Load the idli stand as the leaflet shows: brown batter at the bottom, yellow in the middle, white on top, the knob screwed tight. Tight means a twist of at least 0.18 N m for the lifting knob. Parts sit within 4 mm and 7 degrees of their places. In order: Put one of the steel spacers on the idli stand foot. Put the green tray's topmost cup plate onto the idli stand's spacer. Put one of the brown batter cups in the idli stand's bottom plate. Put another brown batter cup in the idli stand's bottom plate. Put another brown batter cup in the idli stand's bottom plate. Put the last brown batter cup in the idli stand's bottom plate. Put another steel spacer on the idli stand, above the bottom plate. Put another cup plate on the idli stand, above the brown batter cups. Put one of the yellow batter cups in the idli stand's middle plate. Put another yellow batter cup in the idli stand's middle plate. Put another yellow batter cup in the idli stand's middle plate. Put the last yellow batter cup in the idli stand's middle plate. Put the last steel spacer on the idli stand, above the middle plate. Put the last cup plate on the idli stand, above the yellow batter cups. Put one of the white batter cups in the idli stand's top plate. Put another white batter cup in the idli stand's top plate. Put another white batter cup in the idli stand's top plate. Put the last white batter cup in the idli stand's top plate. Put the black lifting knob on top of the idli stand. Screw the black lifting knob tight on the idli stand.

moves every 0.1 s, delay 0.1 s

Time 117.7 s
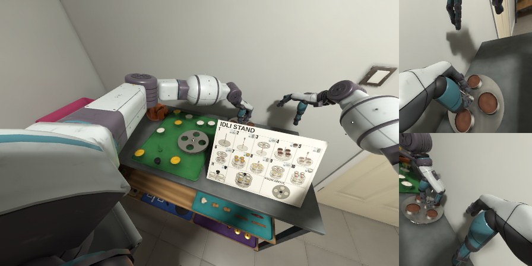C543 R625605405495598520474479594119t521486652i530630654m506630654e619562260 L571634425500600500411500454006t521457652i533428654m509433654e443555374 E542543

Lt502490497i499509497
L500500500t501497499i500503499m500501500
L500499500t500501500i500499500m500499500
Le500495501
L500498500i499499500m500498500
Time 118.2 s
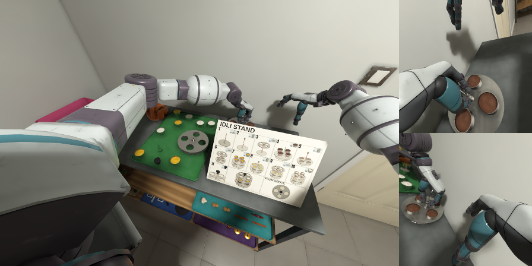C543 R625605405495598520474479594119t521486652i530630654m506630654e619562260 L571634425500600500411500454008t521459653i534427655m509433654e443555374 E542543

L499495502t500501500i499499500
L495485510t500503500i499497500m500496500
L489473519t500507500i500493499m500490500
L481464524t500510500i500490499m500485500
L474463522t500509501i500490500m500487501
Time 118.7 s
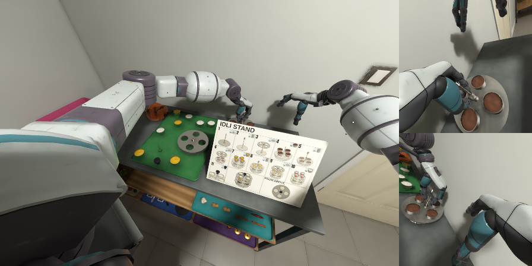C543 R625605405495598520474479594119t521486652i530630654m506630654e619562260 L569630427500600500411500454014t521461653i533424655m509430654e441552374 E542543

L462474508500501500500i500495500e466487497
L453487492500502500500t501501500e453490493
L448501479500503500500m500499500e445495489
L449507474500503500500e445497486
L450511471499503500500e447498484
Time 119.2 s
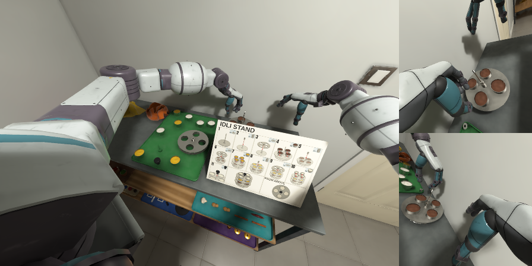C543 R625605405495598520474479594119t521486652i530630654m506630654e619562260 L550618430500600501410500456035t521470653i533414654m509415655e423547372 E542543

L451511471499503500500e449497482
L451510471499504500500
L450511470499504501500
L449511470499503501500
L450511470499503500500
